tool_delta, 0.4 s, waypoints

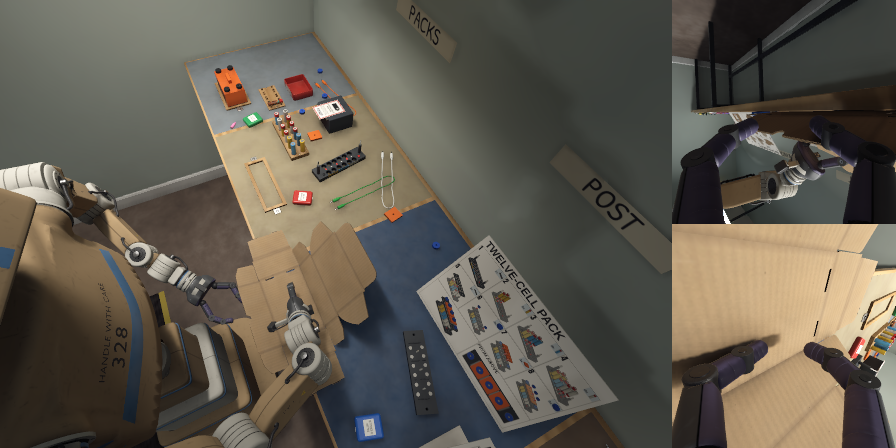R -92 985 319, -17 73 66, -33 -68 66, 34, tips 0 -24 145, 0 27 147. L -273 1006 282, 84 38 -39, 42 1 91, 49, tips 0 33 146, 0 -33 147. Base. Camera 1869, 3 86 50, 100 -3 0

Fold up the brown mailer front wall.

R503495505500500500520t500480503i500501500 L459509505495519498501t500501500i500500500 B500500500
